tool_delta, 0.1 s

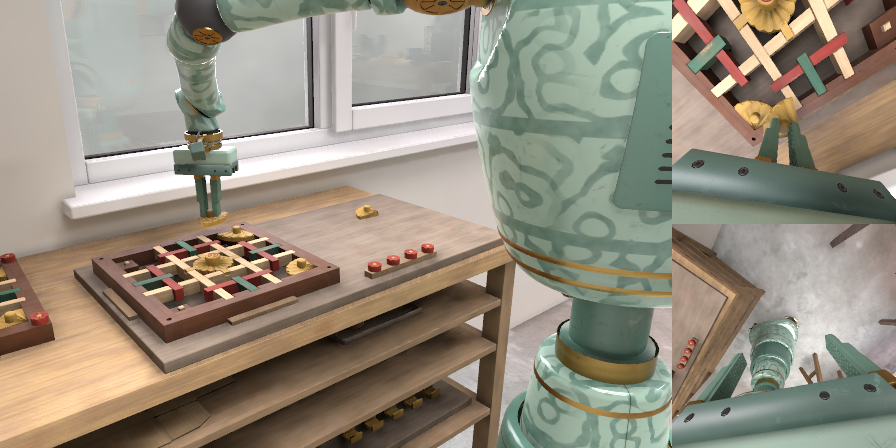R 539 133 1033, 0 100 0, 100 0 -2, 110. L -246 341 1072, 1 100 0, -99 1 15, 14. Base. Camera 438, 0 33 94, 100 1 0

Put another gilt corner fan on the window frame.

R500500500 L550535500500500486486 B500500500
